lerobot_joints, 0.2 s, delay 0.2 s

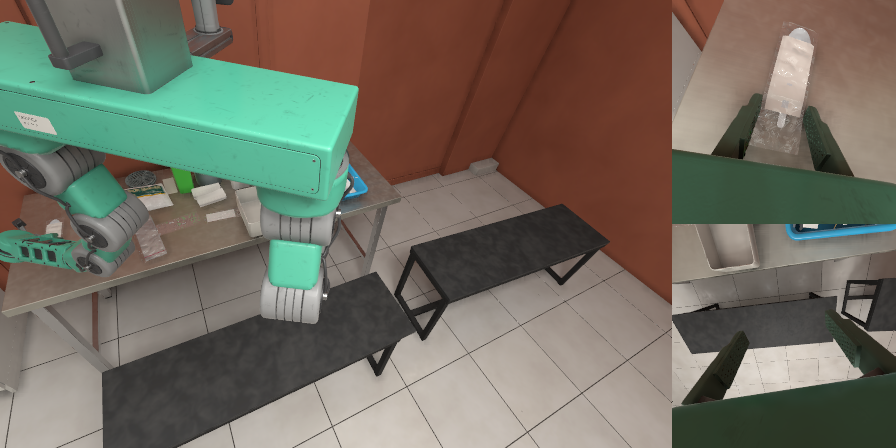R joints -8 -27 93 55 115 158 -106, 444 -158 348, 7 7 -100, 73 -68 0, 104. L joints 87 -19 37 58 58 -59 128, 152 735 10, 55 45 -71, 64 -77 0, 55. Torso joints 341. Base. Camera -394 -350 988, 70 9 -71, 22 -97 9
{"right_j1.pos": -8.1, "right_j2.pos": -27.2, "right_j3.pos": 93.1, "right_j4.pos": 55.1, "right_j5.pos": 115.2, "right_j6.pos": 157.8, "right_j7.pos": -105.7, "right_grip.pos": 100, "left_j1.pos": 86.9, "left_j2.pos": -18.9, "left_j3.pos": 36.8, "left_j4.pos": 58.3, "left_j5.pos": 58.3, "left_j6.pos": -59.0, "left_j7.pos": 128.3, "left_grip.pos": 53, "t1.pos": 340.5, "forward.pos": 0.0, "left.pos": 0.0, "turn_left.pos": 0.0}

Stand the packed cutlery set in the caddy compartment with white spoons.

{"right_j1.pos": -8.1, "right_j2.pos": -27.2, "right_j3.pos": 93.2, "right_j4.pos": 55.0, "right_j5.pos": 115.2, "right_j6.pos": 157.8, "right_j7.pos": -105.7, "right_grip.pos": 100, "left_j1.pos": 86.8, "left_j2.pos": -18.5, "left_j3.pos": 36.6, "left_j4.pos": 57.8, "left_j5.pos": 58.3, "left_j6.pos": -59.2, "left_j7.pos": 127.9, "left_grip.pos": 25, "t1.pos": 340.6, "forward.pos": 0.1, "left.pos": -0.1, "turn_left.pos": 0.0}
